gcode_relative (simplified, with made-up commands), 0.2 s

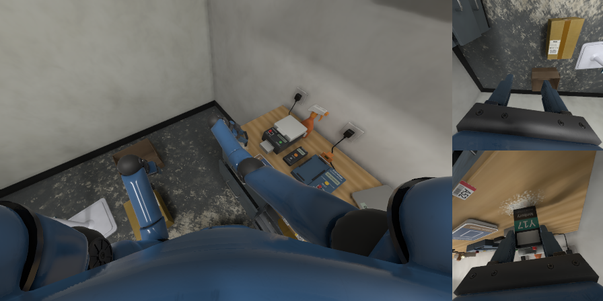R 631 -135 70, 8 -71 -70, 99 11 0, 51. L 422 340 79, 28 10 -95, -34 94 0, 59. Base. Camera 98 -4 765, 54 -3 -84, -6 -100 0

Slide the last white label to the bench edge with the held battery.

T1 G91 G1 X-3.0 Y23.2 Z0.0 A0.0 B0.0 C0.0 S44.1
